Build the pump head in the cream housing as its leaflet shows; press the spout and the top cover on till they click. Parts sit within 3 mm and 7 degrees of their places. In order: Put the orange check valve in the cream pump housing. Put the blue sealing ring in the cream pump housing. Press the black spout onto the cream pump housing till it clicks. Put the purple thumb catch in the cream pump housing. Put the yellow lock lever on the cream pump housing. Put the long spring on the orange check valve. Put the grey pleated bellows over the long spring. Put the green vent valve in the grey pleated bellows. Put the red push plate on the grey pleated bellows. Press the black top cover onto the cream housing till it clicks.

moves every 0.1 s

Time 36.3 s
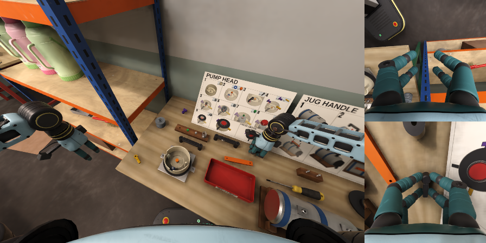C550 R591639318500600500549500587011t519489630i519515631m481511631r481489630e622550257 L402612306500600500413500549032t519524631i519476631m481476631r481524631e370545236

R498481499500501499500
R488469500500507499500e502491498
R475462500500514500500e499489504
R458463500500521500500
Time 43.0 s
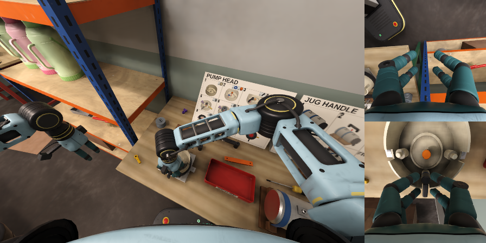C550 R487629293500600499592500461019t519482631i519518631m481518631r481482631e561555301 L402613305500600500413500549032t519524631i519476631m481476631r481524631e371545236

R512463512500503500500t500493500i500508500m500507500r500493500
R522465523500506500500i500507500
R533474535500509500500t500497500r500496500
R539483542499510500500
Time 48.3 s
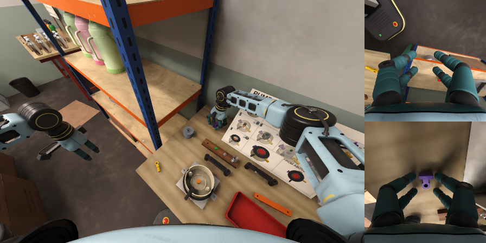C550 R548640362498600498559500419034t519475631i519525631m481525631r481475631e580560296 L402612305500600500413500549032t519524631i519476631m481476631r481524631e371545236

Rt500505500i500496500m500495500r500505500
hold
Rt500505500i500496500m500495500r500505500
Rt500505500i500496500m500495500r500505500
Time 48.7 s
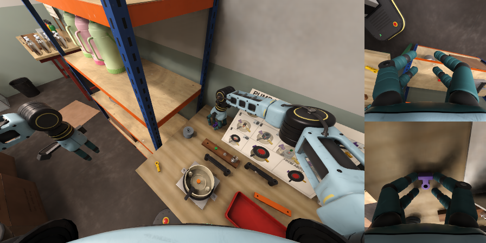C550 R548640362498600498559500419027t519479631i519522631m481521631r481479631e580560296 L402612305500600500413500549032t519524631i519476631m481476631r481524631e371545236

Rt500501500i500500501m500498500r500502500
Rt500503499i500495499m500495499r500505499
Ri500493498m500495498r500505498
Rt500505499i500491498m500494498r500506498
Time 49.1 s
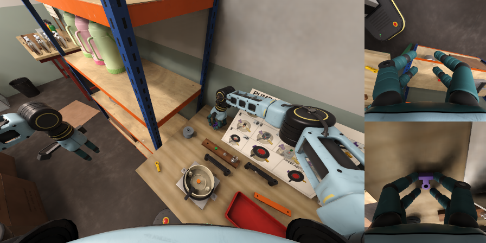C550 R548640362498600498559500419025t519481631i519522631m481516630r481484630e580560296 L402612305500600500413500549032t519524631i519476631m481476631r481524631e371545236

Ri500492498
Rt500505499
hold
hold
R500491498
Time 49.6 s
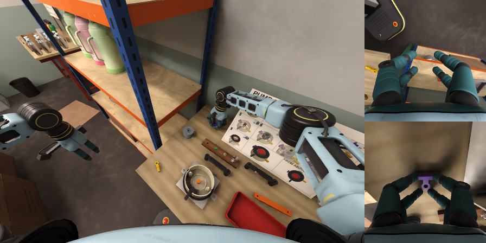C550 R548640362498600498559500419024t519481631i519521631m481513629r481487629e580560296 L402612305500600500413500549032t519524631i519476631m481476631r481524631e371545236

R498482496500499501500
R491475491500492501500
R483474484500484500500
R476476479500478500500
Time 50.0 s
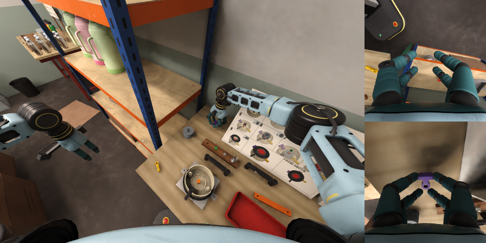C550 R546634360497600499564500423024t519481631i519521631m481512629r481487629e583557296 L402612305500600500413500549032t519524631i519476631m481476631r481524631e371545236

R472480474500475500500
R471483472500475500500
R471487470500474500500
R471489468500474500500
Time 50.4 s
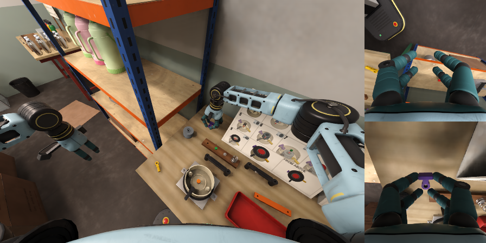C550 R537628352499600499582500443024t519481631i519521631m481512629r481487629e585554295 L402612305500600500413500549032t519524631i519476631m481476631r481524631e371545236

R472490467499474500500
R473491466499474500500
R474492465499474501500e498493502
R475492464499474501500
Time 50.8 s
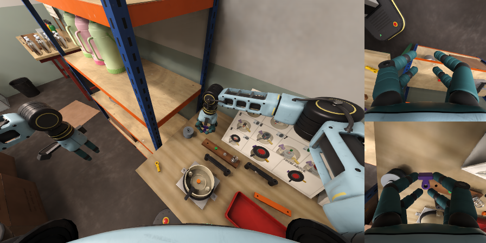C550 R529625343499600498594500465024t519481631i519521631m481512629r481487629e586552295 L402612305500600500413500549032t519524631i519476631m481476631r481524631e371545236

R476492463499474501500
R477492462500474500500
R479492462500474500500
R480492461500474500500
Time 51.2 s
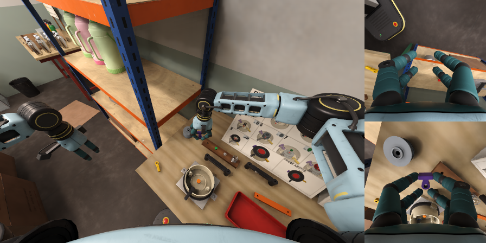C550 R520622331500600498600500496024t519481631i519521631m481512629r481487629e586549296 L402612305500600500413500549032t519524631i519476631m481476631r481524631e371545236

R481492461499475500500
R483492460499475500500
R484492459499475500500
R485492458499474500500
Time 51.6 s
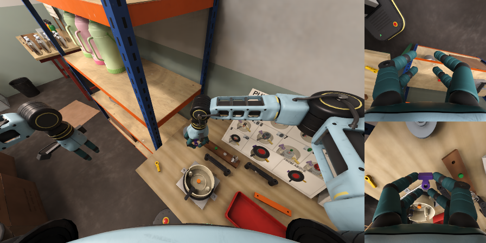C550 R514620318501600498597500524024t519481631i519521631m481512629r481487629e585548296 L402612305500600500413500549032t519524631i519476631m481476631r481524631e371545236

R486493458500474500500
R488494457500474500500
R490496457499474501500
R491498456499474501500
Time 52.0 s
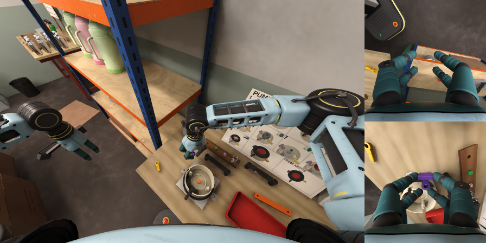C550 R509618305501600499587500550024t519481631i519521631m481512629r481487629e583547297 L402612305500600500413500549032t519524631i519476631m481476631r481524631e371545236

R492502457499475500500
R494509461500476500500
R496516467500479500500
R498514478499485500500
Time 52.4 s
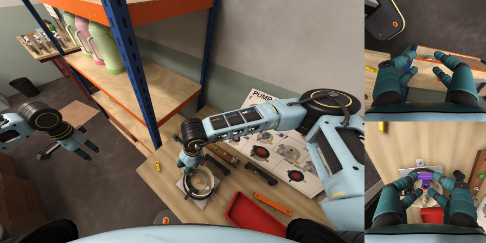C550 R507620293501600499570500571024t519481631i519521631m481512629r481487629e581548298 L402612305500600500413500549032t519524631i519476631m481476631r481524631e371545236

hold
R500503495
hold
hold
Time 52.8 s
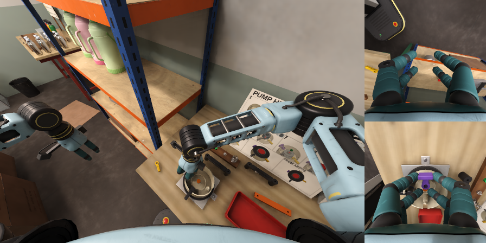C550 R507623290502600498565500576024t519481631i519521631m481512629r481487629e580550298 L402612305500600500413500549032t519524631i519476631m481476631r481524631e371545236

R501500499
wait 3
R501500499
hold
hold
R501503499501501500500
R501505499
R501507499
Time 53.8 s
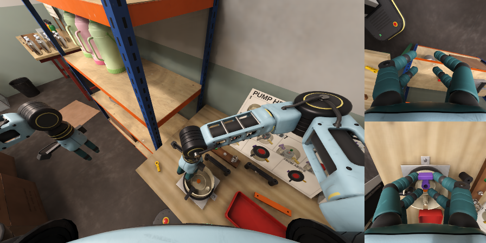C550 R507624290502600499566500576024t519481631i519521631m481512629r481487629e580550298 L402612305500600500413500549032t519524631i519476631m481476631r481524631e371545236

R501508500
R501508499
R501507499
R500505499
